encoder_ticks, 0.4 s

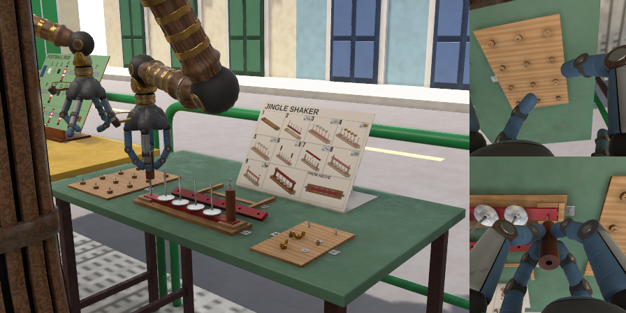R joints 26 30 -97 103 30 -98 32, 420 99 116, 1 0 -100, 71 70 1, 20, tips 0 -18 178, 19 0 179, 0 22 179, -20 0 179. L joints 85 78 -128 123 57 -67 -6, 423 413 181, 0 0 -100, -57 82 0, 55, tips 0 38 168, 146 0 157, 0 -37 168, -146 0 157. Torso joints 616. Base. Camera -557 -1135 520, 72 65 -24, 67 -74 -2
2346,2394,946,3224,2390,936,2409,20,0,-18,178,19,0,179,0,22,179,-20,0,179,3017,2933,594,3448,2694,1284,1976,55,0,38,168,146,0,157,0,-37,168,-146,0,157,616,0,0,2048

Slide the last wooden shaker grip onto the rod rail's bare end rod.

2354,2379,918,3157,2368,1007,2393,5,0,-7,172,1,2,169,1,2,168,-3,2,169,3016,2934,595,3449,2694,1283,1976,56,0,38,168,147,0,157,0,-37,168,-146,0,157,616,0,0,2048
